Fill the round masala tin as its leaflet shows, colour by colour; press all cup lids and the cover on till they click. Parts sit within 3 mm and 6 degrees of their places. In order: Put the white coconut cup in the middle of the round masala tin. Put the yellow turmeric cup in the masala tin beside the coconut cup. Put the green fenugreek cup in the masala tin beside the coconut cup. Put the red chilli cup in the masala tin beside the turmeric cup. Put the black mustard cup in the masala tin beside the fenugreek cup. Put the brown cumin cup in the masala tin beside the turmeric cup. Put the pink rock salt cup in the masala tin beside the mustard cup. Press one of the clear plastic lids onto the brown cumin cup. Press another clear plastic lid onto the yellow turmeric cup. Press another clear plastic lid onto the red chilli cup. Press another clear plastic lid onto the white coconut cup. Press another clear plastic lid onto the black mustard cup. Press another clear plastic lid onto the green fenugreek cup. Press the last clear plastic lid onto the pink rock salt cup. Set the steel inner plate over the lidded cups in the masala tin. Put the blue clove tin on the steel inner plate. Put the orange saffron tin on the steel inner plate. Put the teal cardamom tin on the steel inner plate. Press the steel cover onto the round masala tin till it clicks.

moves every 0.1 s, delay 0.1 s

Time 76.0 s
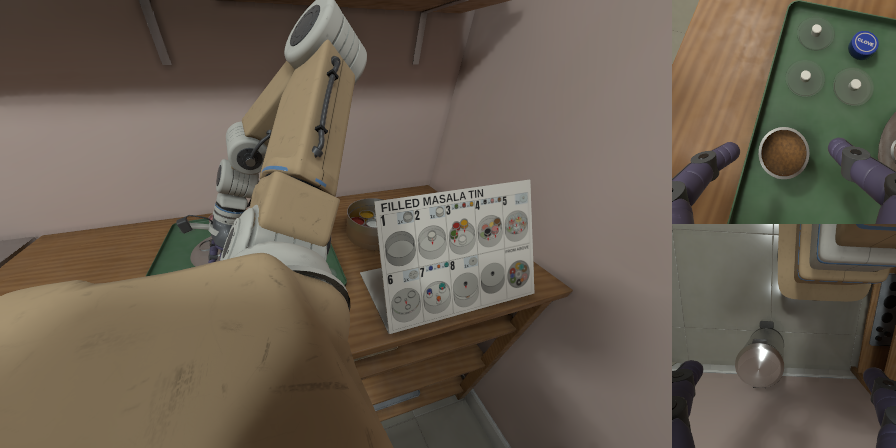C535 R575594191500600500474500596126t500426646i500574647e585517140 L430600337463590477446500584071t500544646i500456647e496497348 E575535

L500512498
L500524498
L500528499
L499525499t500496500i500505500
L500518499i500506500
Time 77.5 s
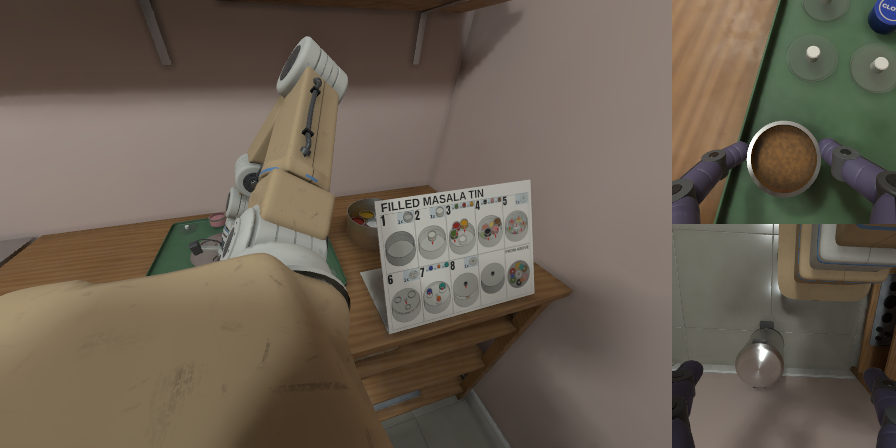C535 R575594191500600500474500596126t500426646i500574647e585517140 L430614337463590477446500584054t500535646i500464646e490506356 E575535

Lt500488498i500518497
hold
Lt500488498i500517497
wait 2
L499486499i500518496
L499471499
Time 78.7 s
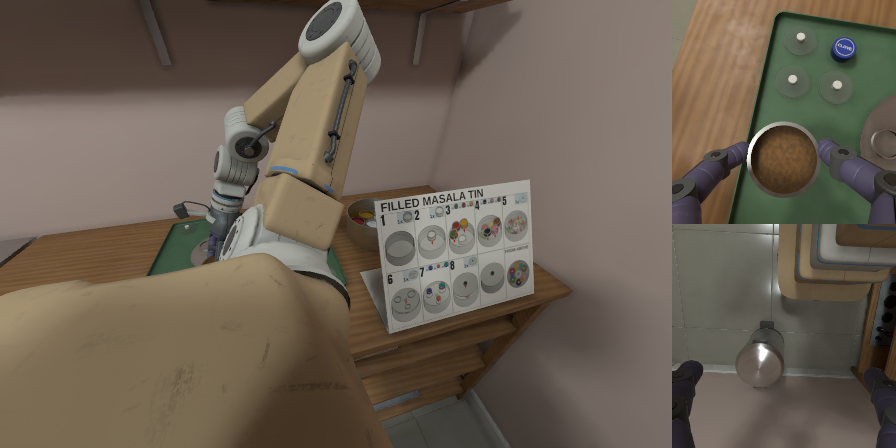C535 R575594191500600500474500597126t500426646i500574647e585517141 L429592342461590480453499588050t500534646i500466646e501497347 E575535

L489492536500518500500e508519512
L491498536500519500500e501513509
L493499536500520500500e498506505
L496499536501520499500e496503503
L498499536501519499500
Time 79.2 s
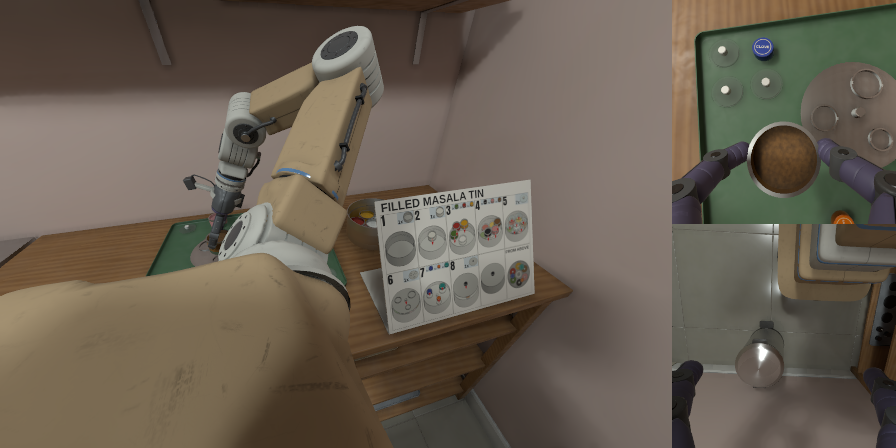C535 R575594191500600500474500596126t500426646i500574647e585517140 L424589361457590493486501599050t500534646i500466646e505503351 E575535

L500498536501519500500
L502498535501519500500
L504498535501520500500
L505498533501519499500
L507498532501519499500
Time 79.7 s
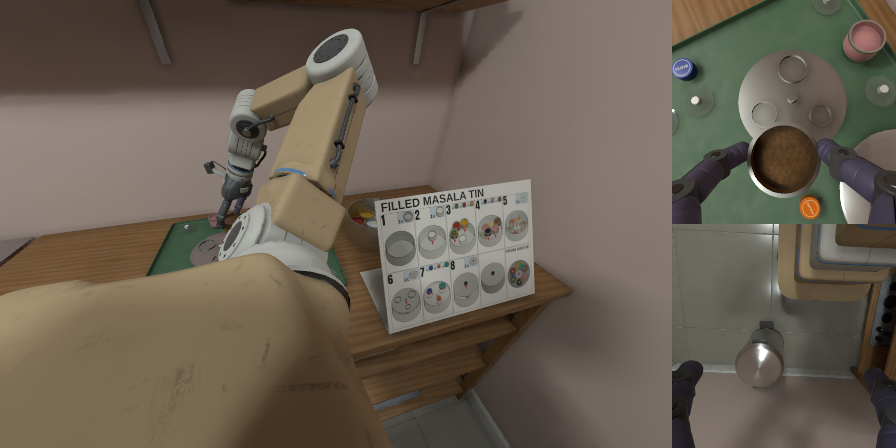C535 R575594191500600500474500596126t500426646i500574647e585517140 L426588382458590509521501598050t500534646i500466646e502504352 E575535

L510499532500519500500
L512499531500519500500e501505504
L514498531501519500500
L516498530501519499500
L518498529501520499500
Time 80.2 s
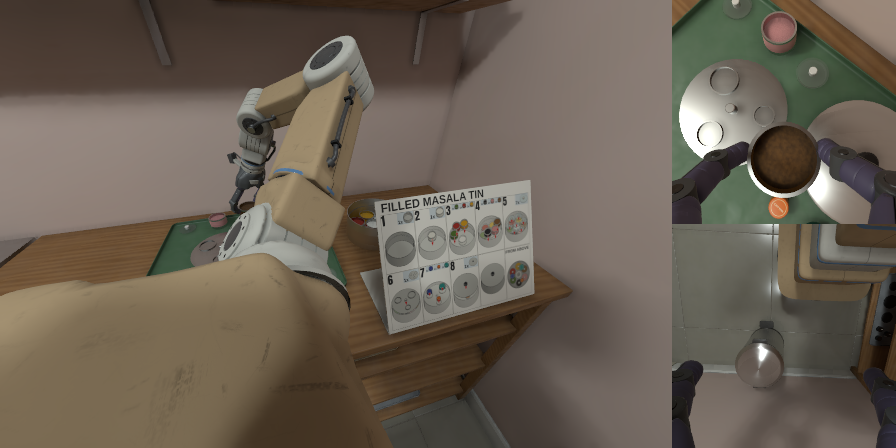C535 R575594191500600500474500597126t500426646i500574647e585517140 L433589400464590523554500584050t500534646i500466646e501506353 E575535

L519498527500520500500
L522498526500519500500
L524498525501519500500
L526498523501519499500
L528497522500519499500
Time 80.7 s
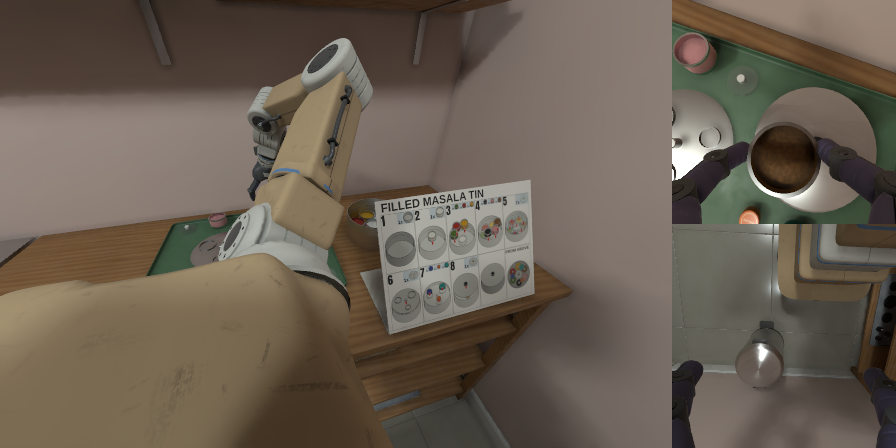C535 R575594191500600500474500596126t500426646i500574647e585517140 L445589415474591534580501560050t500534646i500466646e500507354 E575535

L529498520500519499500
L531498518501519500500
L533498516501519500500
L536498515500520499500
L535498513500519499500
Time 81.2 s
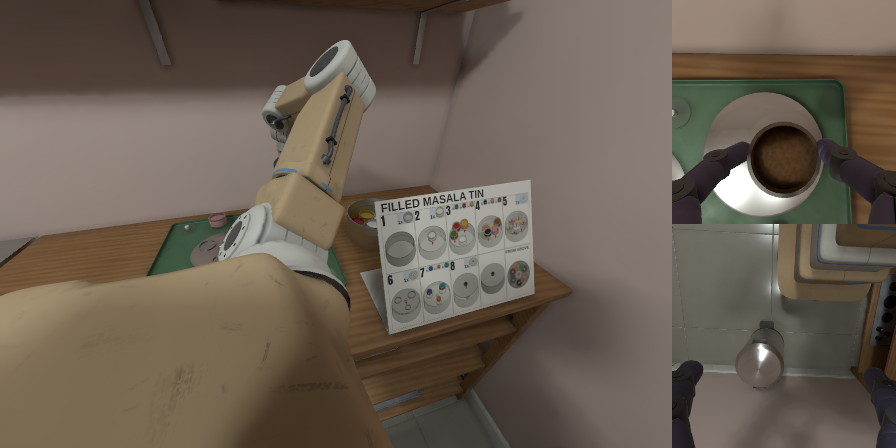C535 R575594191500600500474500596126t500426646i500574647e585517140 L462589425487591540596501529050t500534646i500466646e501507354 E575535

L538498511500519499500
L540498509500519500500
L542498506500519500500
L543498504500519499500e510506499
L545497502500520499500
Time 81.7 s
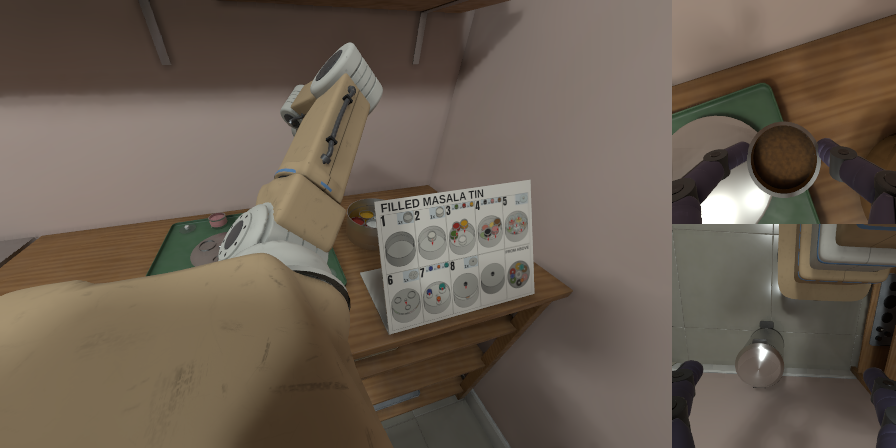C535 R575594191500600500474500596126t500426646i500574647e585517140 L484589431502591541600501494050t500534646i500466646e504508354 E575535

L545498500500519500500
L547498498500519500500
L548498495500519499500
L549497492500519499500
L551498490500519500500e510500495
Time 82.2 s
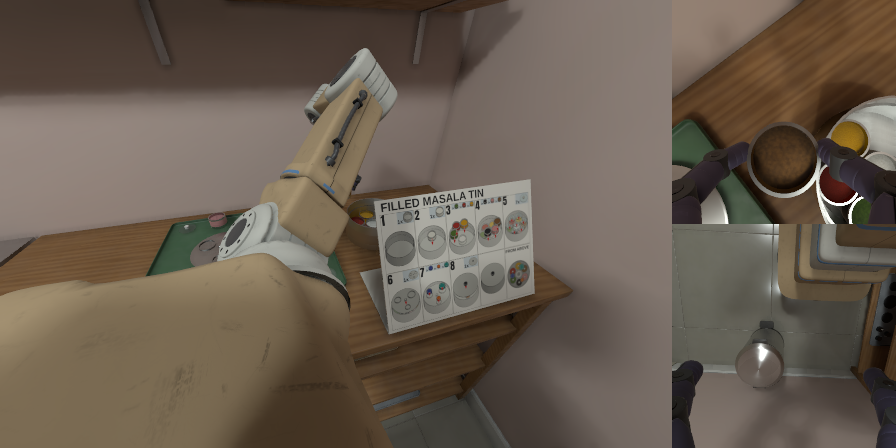C535 R575594191500600500474500597126t500426646i500574647e585517140 L510589431516591537591500459050t500534646i500466646e510510352 E575535

L551498487500519500500e506495494
L549498485500518499500e503493495
L545497484500516499500e502493495
L537497486500513500500e502497497
L527497488500510500500e501498498
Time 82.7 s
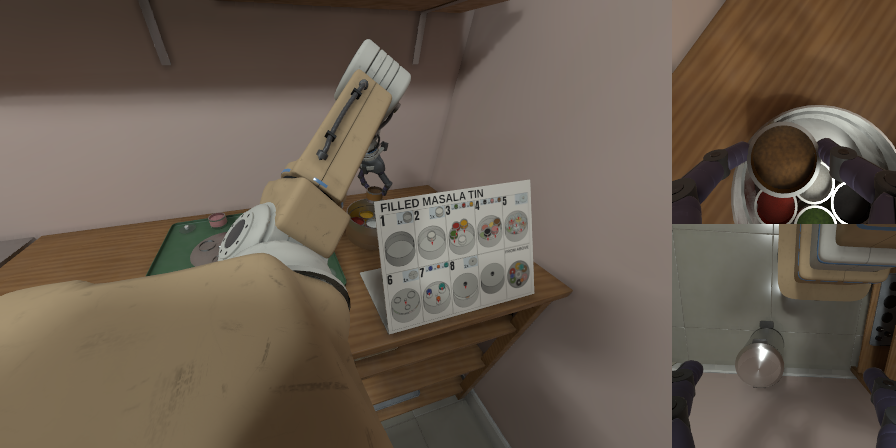C535 R574594191500600500474500596126t500426646i500574647e585517140 L537589424527591530574500432050t500534646i500466646e513507349 E575535

L520497491500507499500e499498499
L510498494500504499500e498499501
hold
hold
hold
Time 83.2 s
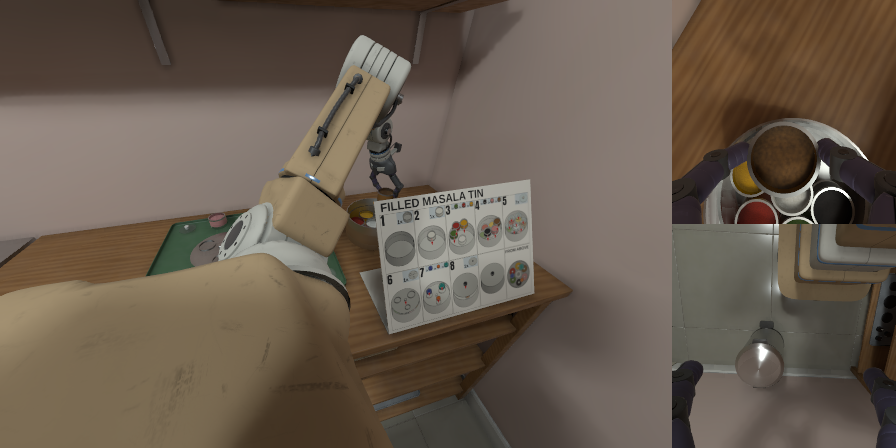C535 R574594191500600500474500596126t500426646i500574647e585517140 L544589421530591527567500426050t500534646i500466646e513506348 E575535

L499508499
L498521499e499510507
L498533499e496513510
L499538498e495516512
L499537498e496518512
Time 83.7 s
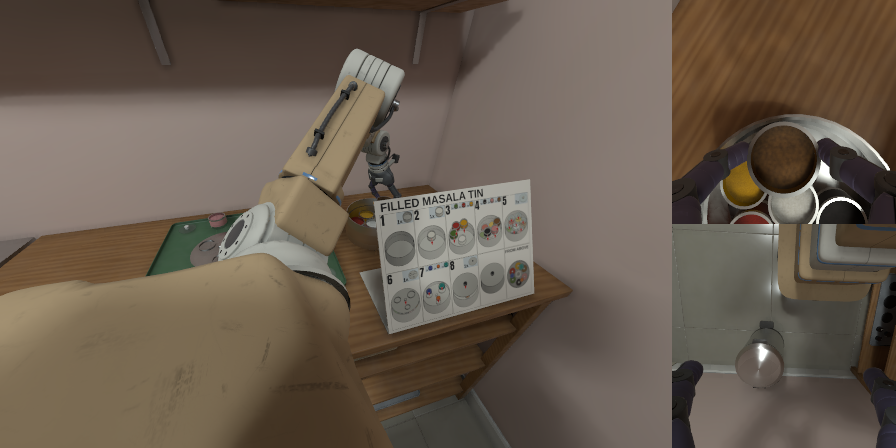C535 R574594191500600500474500597126t500426646i500574647e585517140 L544600421530591527567500426050t500534646i500466646e512509351 E575535

L499528498e497516510
L499520498e497514508
L498514498e498511506
L499508499e498508504
L500503499e498505503
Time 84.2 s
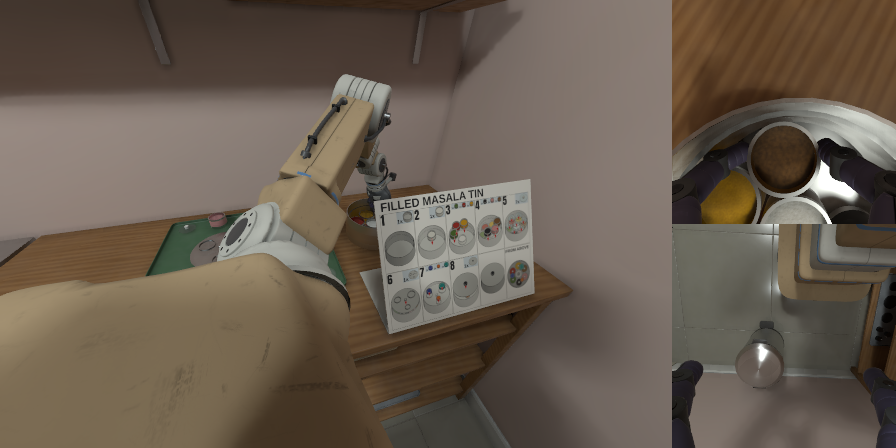C535 R574594191500600500474500596126t500426646i500574647e585517140 L544614421530591527567500426050t500534646i500466646e510516355 E575535

L499501499
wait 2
Lt500494499i500509499
Lt500499500i500500501
Lt500502500i500498500
Lt500503500i500497500
